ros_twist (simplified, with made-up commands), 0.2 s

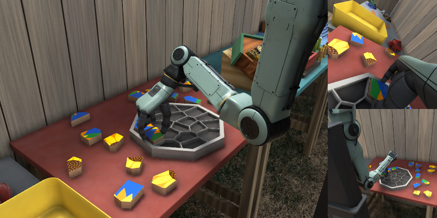R 461 -3 55, 0 0 -100, 42 91 1, 34, tips 19 19 149, 20 90 150, 8 54 76, -13 51 67. Base. Camera -101 667 606, 54 -70 -47, -79 -61 0

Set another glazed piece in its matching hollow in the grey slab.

twist: {linear: {x: 0.005, y: 0.001, z: 0.034}, angular: {x: -0.03, y: 0.01, z: -0.02}}
gripper: {position: 0.046}
thumb: {thumb_x: 0.000, thumb_y: -0.031, thumb_z: 0.002}
index: {index_x: 0.000, index_y: 0.038, index_z: 0.000}
middle: {middle_x: 0.000, middle_y: -0.001, middle_z: 0.029}
ring: {ring_x: 0.000, ring_y: -0.008, ring_z: 0.033}
cmd_vel: {linear: {x: 0.000, y: 0.000}, angular: {z: 0.00}}
